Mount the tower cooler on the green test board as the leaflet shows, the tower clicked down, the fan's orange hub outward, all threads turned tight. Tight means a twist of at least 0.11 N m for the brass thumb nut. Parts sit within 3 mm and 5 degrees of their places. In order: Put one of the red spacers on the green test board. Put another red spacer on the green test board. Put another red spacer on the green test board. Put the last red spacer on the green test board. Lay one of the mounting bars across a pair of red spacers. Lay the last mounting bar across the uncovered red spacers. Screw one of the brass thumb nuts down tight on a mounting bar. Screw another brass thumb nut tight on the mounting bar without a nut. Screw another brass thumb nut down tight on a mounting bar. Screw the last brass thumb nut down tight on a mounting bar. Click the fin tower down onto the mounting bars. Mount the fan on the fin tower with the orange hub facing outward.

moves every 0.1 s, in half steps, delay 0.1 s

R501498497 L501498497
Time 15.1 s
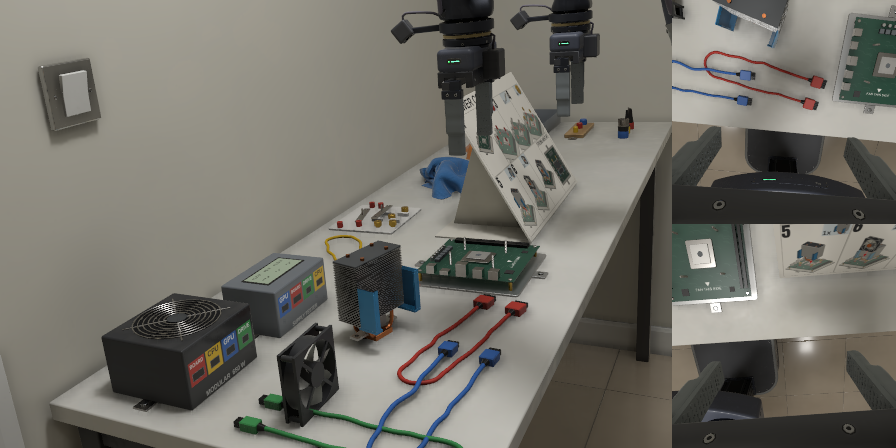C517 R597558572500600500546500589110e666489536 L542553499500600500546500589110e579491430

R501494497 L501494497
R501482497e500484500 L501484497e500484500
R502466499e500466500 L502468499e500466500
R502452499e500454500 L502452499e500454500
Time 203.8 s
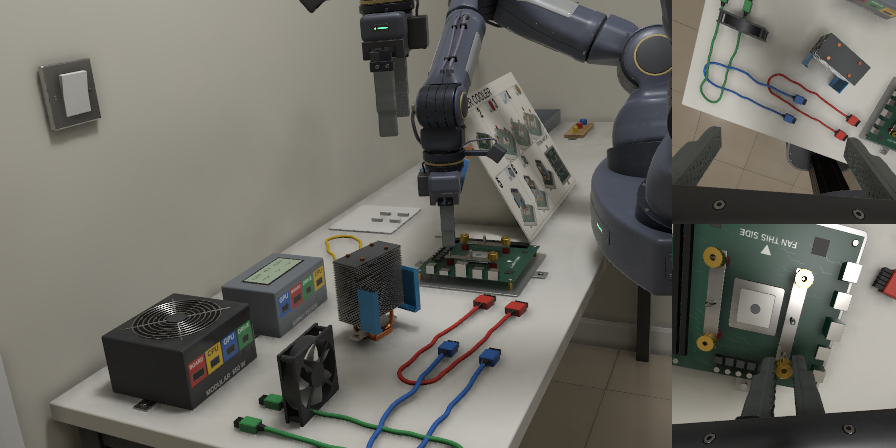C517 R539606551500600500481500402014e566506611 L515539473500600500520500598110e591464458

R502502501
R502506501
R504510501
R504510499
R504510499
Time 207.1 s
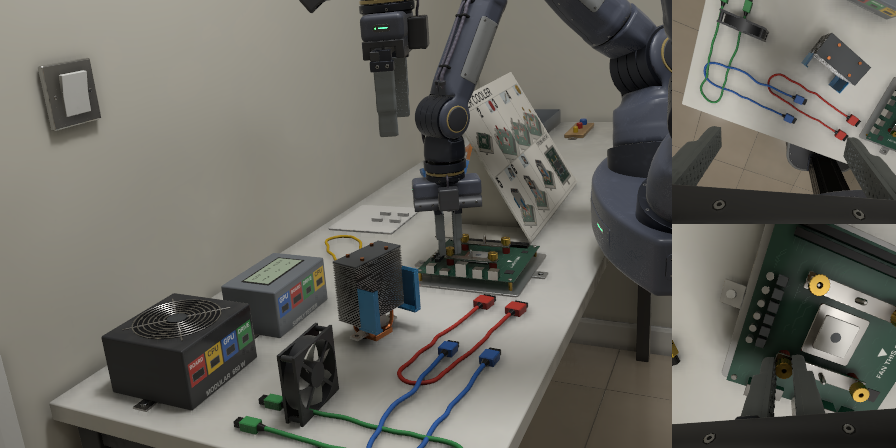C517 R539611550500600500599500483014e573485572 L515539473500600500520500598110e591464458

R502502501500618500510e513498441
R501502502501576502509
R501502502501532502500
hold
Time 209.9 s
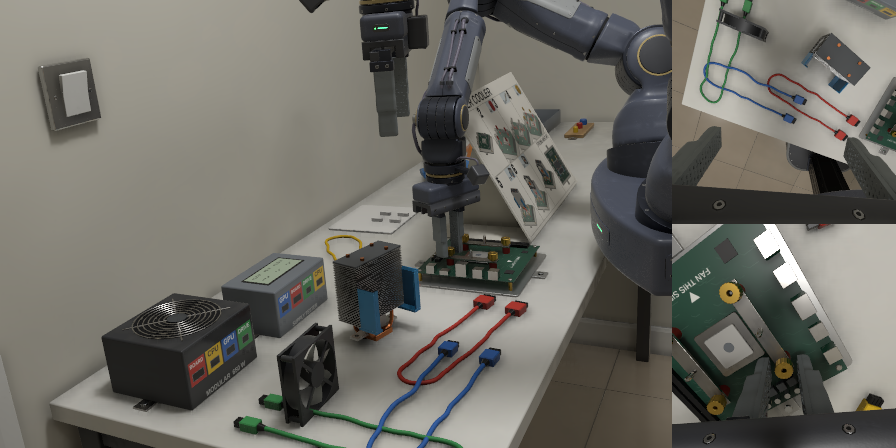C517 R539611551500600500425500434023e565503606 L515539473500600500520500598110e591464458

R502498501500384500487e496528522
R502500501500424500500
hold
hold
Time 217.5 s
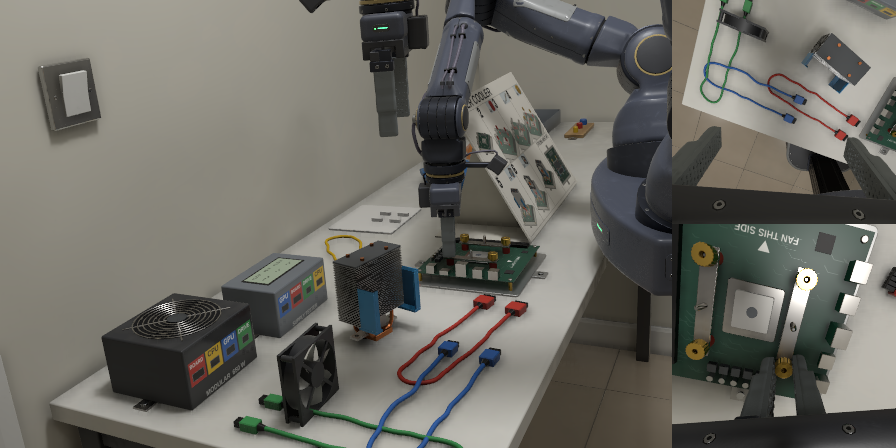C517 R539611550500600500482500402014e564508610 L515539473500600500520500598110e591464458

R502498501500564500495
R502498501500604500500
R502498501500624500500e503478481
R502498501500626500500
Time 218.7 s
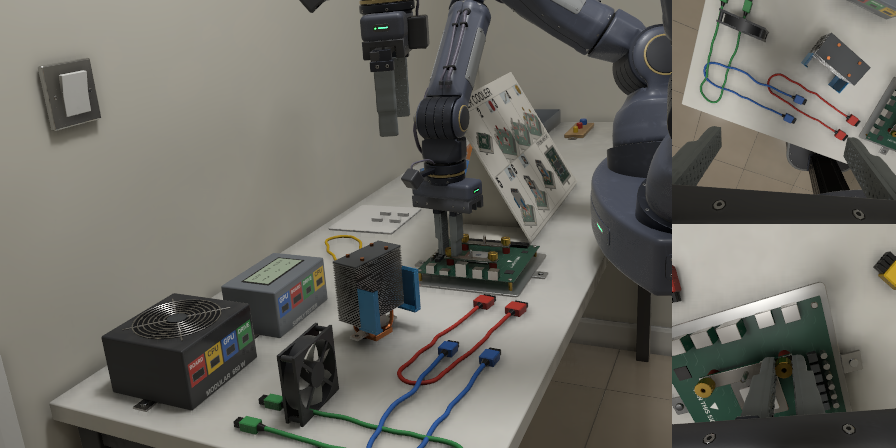C517 R539611551500600500431500572014e567495596 L515539473500600500520500598110e591464458

R500498500500624500500
R499498502500626500500
R499498502500624500500
R499498502501624502500
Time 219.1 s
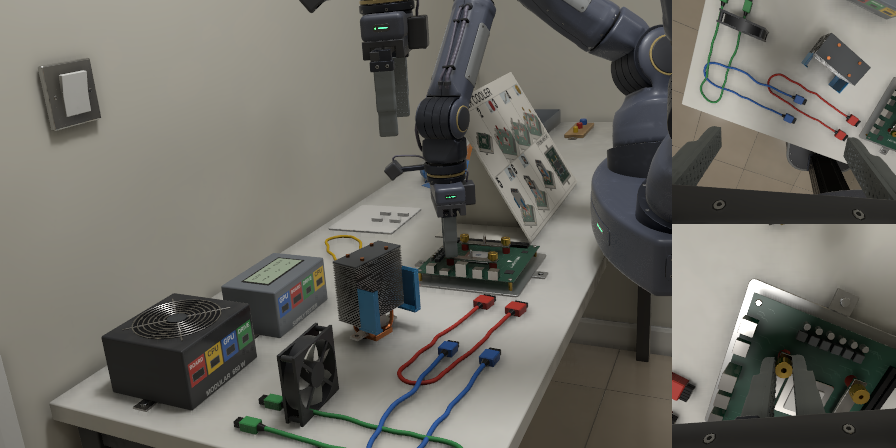C517 R539611550501600500514500599014e569490588 L515539473500600500520500598110e591464458

R499498502502624501500
R499498502502622501500e511486456
R501498504501624502500
R501498504501624502500
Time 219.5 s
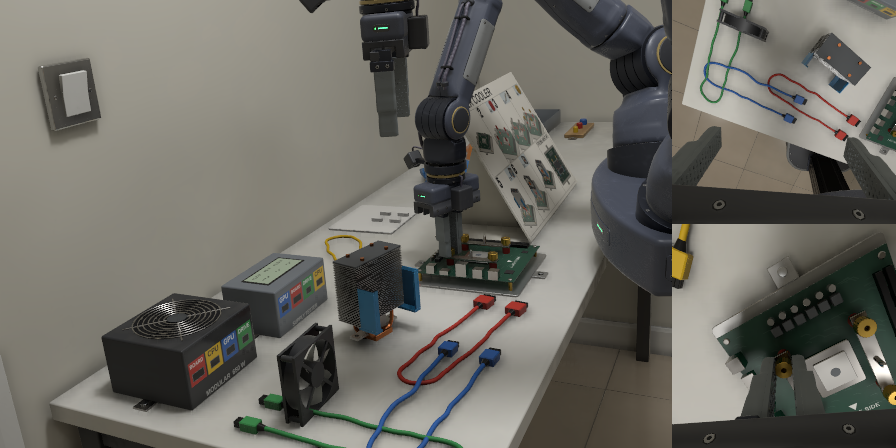C517 R539611550500600500586500552014e571487578 L515539473500600500520500598110e591464458

R501498504500626500500
R501498504500624500500
R501498504502624499500
R501498504502606499510
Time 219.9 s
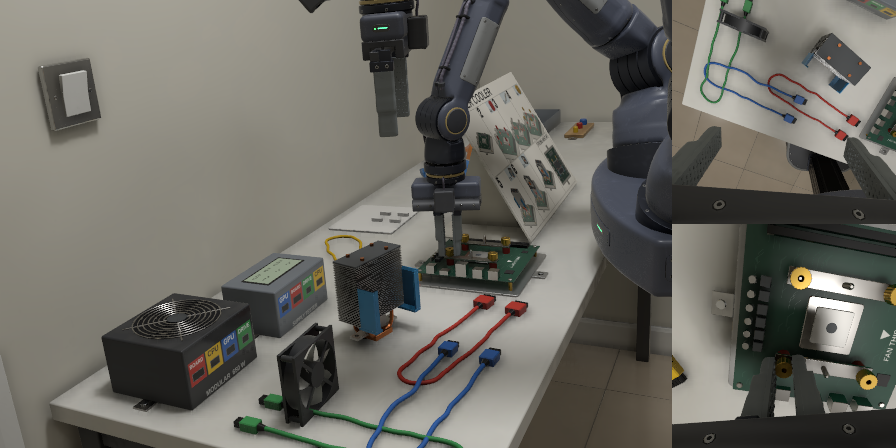C517 R539611550500600499594500465014e574484568 L515539473500600500520500598110e591464458

R503498503502560499509
hold
hold
R502498501
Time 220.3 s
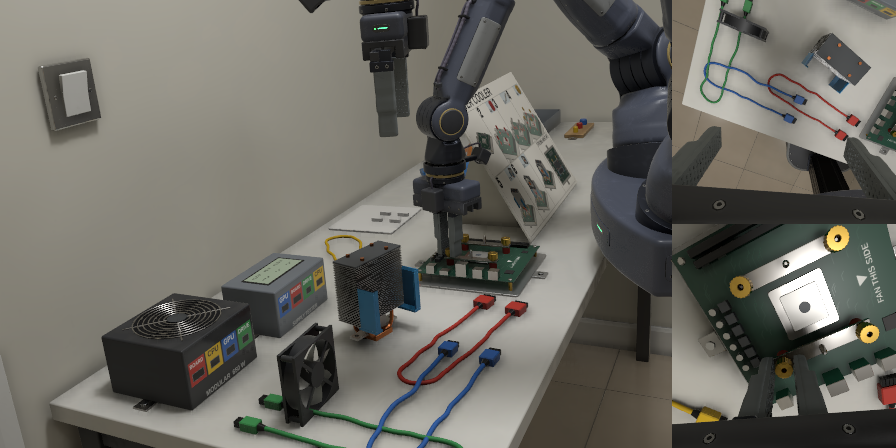C517 R539611550500600500566500425023e575484562 L515539473500600500520500598110e591464458

hold
R502500501500482500500
R502500501500436500500
R502500501500396500500
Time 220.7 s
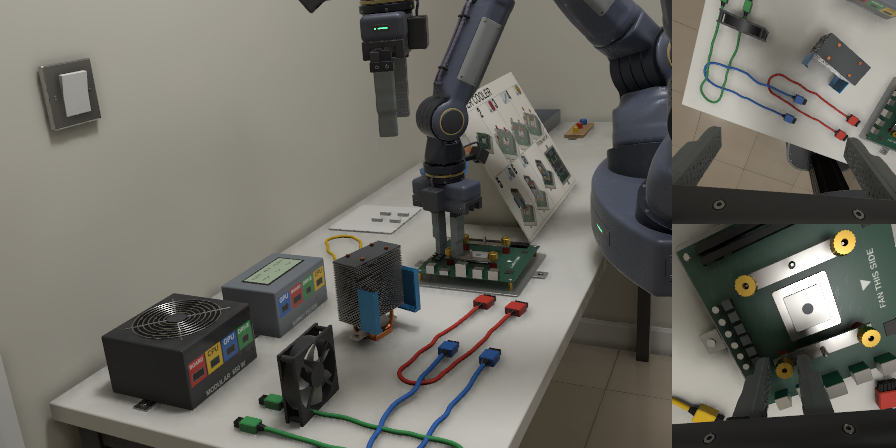C517 R539611551500600500573500432023e575484562 L515539473500600500520500598110e591464458

R502498501498376501500
R502498501498372501500
R502498501500374500500e484510554
R502500499500376500500
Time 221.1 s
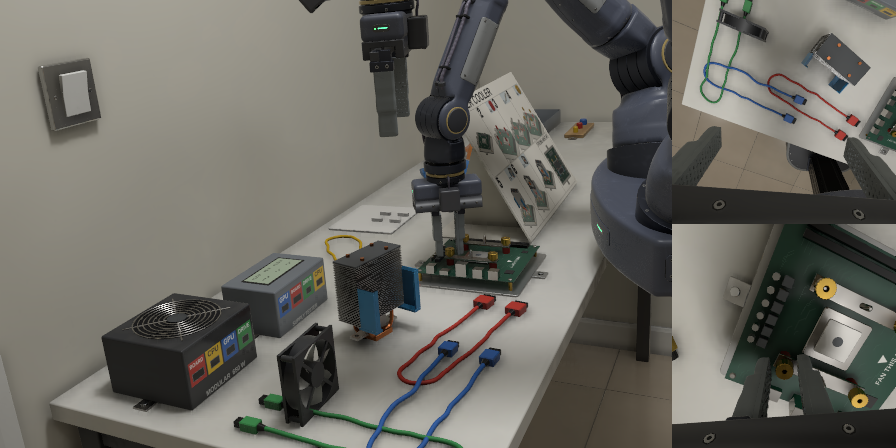C517 R539611551500600500599500512023e573485571 L515539473500600500520500598110e591464458

R501500502500376500500
R502498501500378500500
R502498501500374500500
R502498501500376500500
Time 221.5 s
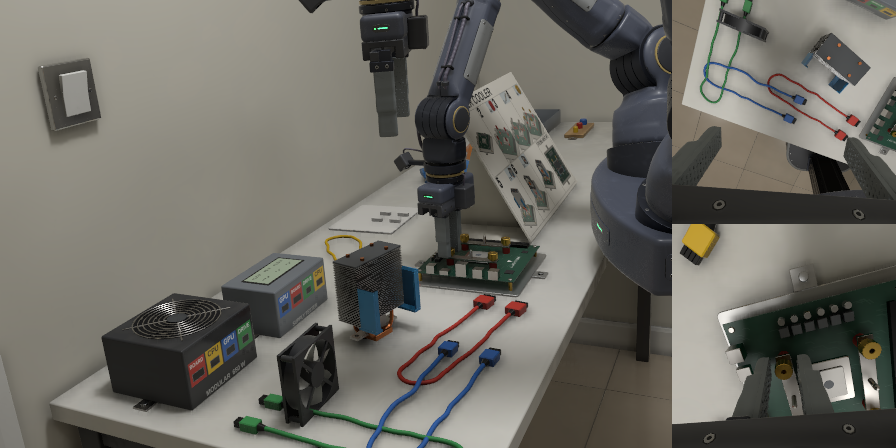C517 R539611551500600500552500585023e570487581 L515539473500600500520500598110e591464458

R502500499500376500500e487526551
R502500499500376500500
R502500501500376500500
R502498501500374500500
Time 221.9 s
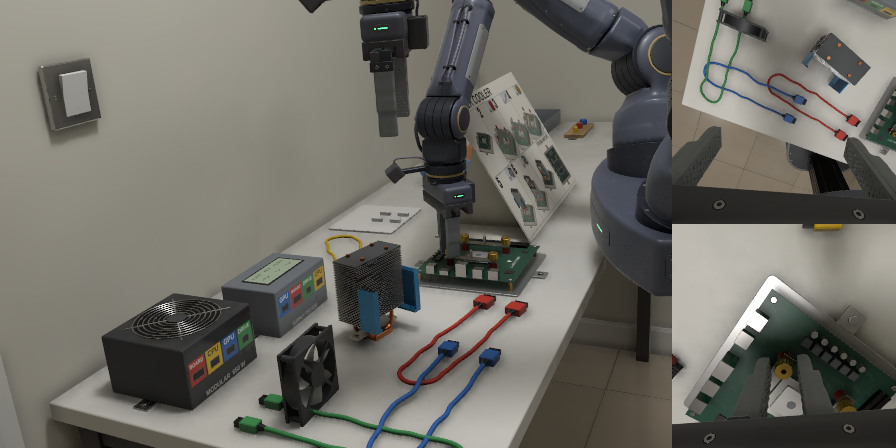C517 R539611550500600500467500594023e568492591 L515539473500600500520500598110e591464458

R502498501500376500500
R502500501500376500500
R502500499500376500500
R502500499500376500500e491532536
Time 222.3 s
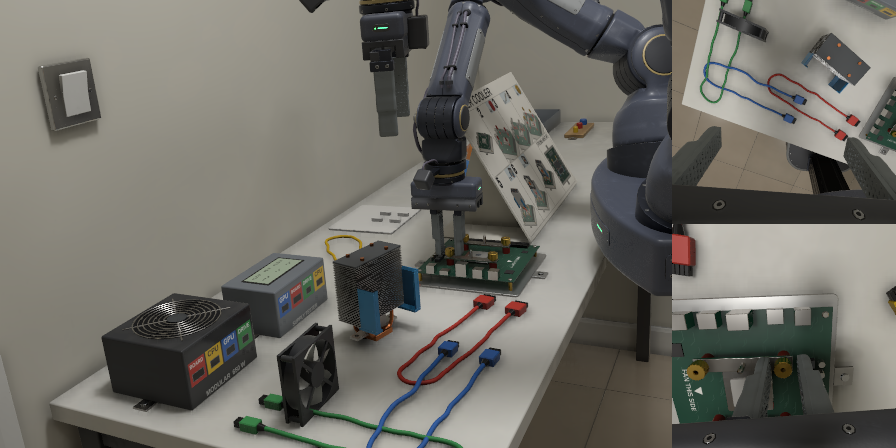C517 R539611551500600500406500533023e566497598 L515539473500600500520500598110e591464458

R500498500500374500500
R502500501500376500500
R502498501500376500500
R504498501500376500500
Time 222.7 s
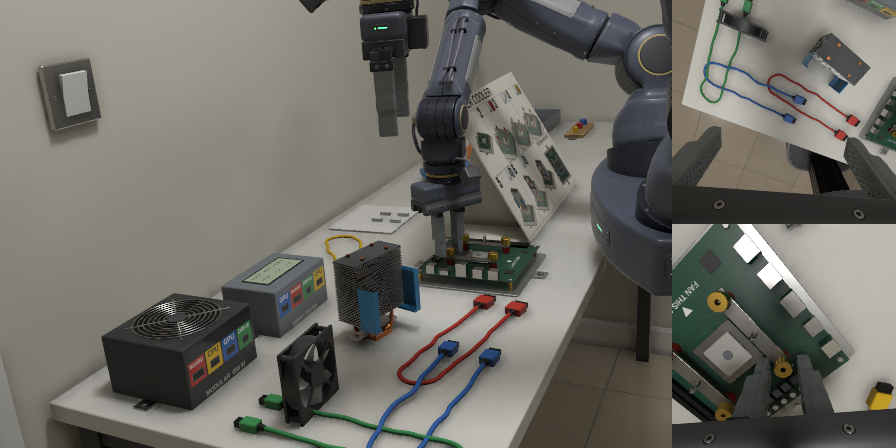C517 R539611551500600500415500447023e565503605 L515539473500600500520500598110e591464458

R502498499500376500500e494530524
R502500499500394500487
R501500502500440500500
hold
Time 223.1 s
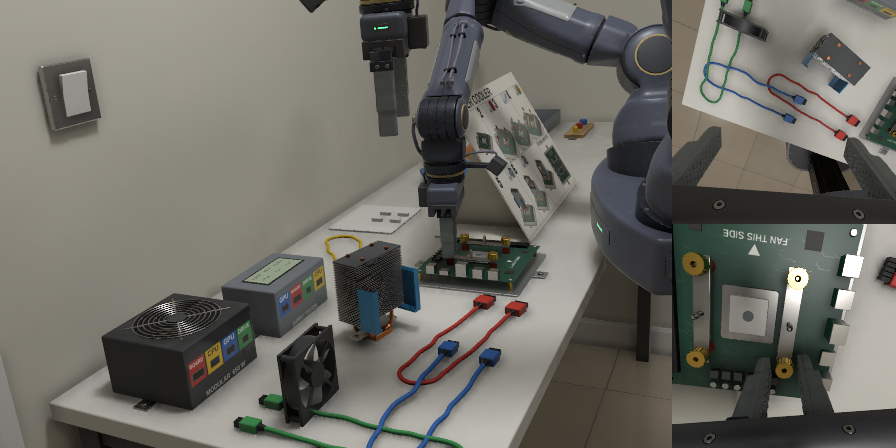C517 R539611551500600500479500402023e564508609 L515539473500600500520500598110e591464458

R502498499
hold
hold
R502498501500500500495
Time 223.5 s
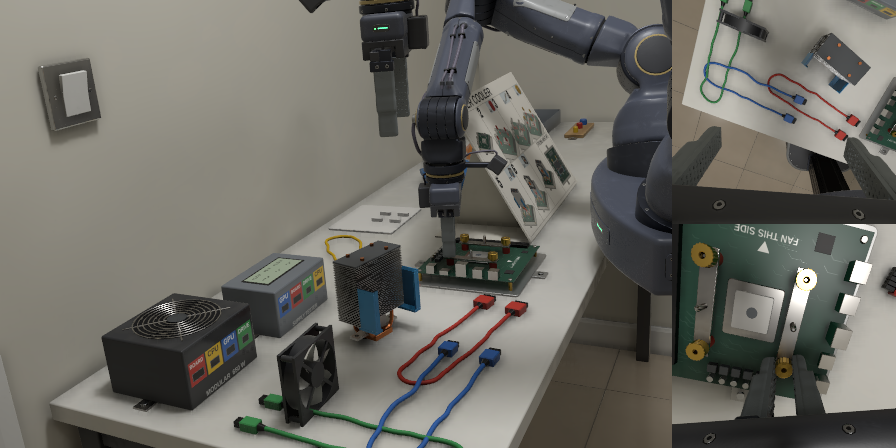C517 R539611550500600500482500402014e564508610 L515539473500600500520500598110e591464458

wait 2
R502498501500550500500
R502498501501600502500
R502498501501622502500e503478481
R502498501500622500500
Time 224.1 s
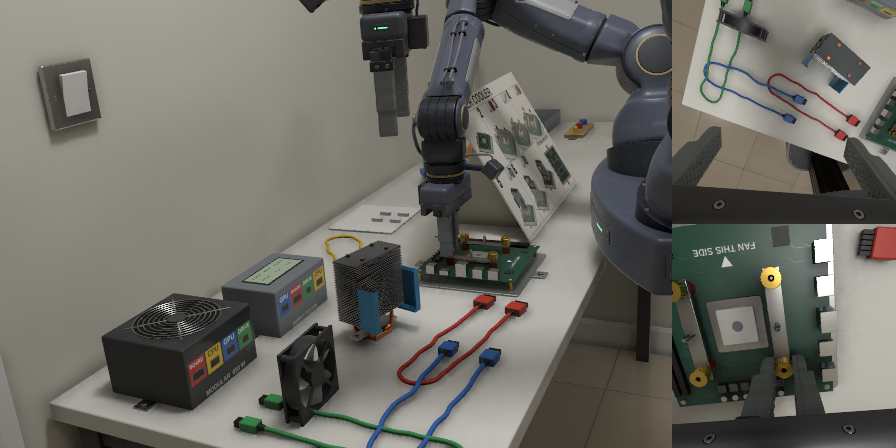C517 R539611551500600500441500420014e564506608 L515539473500600500520500598110e591464458

R502498501500624500500
R502498501500626500500
R502498501500626500500
R502498499500626500500
